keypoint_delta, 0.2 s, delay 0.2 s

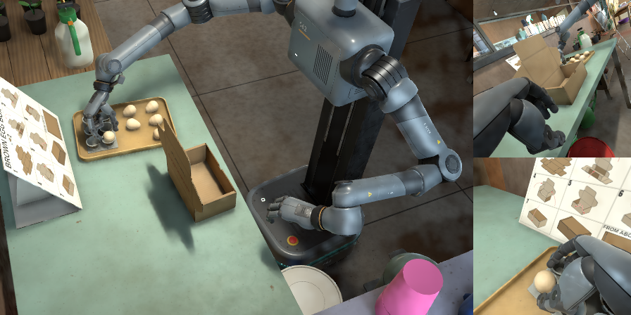R -377 1246 1145, 35 86 -36, -78 6 -62, 28, tips 17 15 124, 26 77 125, 6 44 74, -13 41 66. L 186 1189 795, -24 92 30, 89 33 -31, 31, tips 17 -23 124, 26 -71 125, 6 -70 124, -15 -71 121. Base. Camera 2080, 3 76 64, 100 -4 0

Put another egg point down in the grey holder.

R506462497508499513506500501t500500500i499500500m500500500r500500501 L500500500496499501504502498t500499499i500500500r500500500 B500500500
